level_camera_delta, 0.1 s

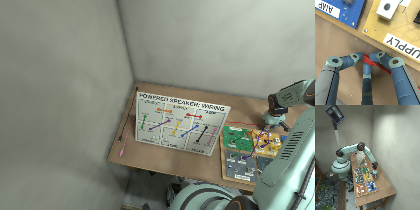R 664 736 319, 39 92 -12, -87 40 28, 16, tips 0 -18 147, 13 6 147, -14 7 147. Base. Camera 754, 0 84 54, 100 0 0

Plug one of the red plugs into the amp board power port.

R501503499499500500485t500509497i493497496m507498496 B500500500
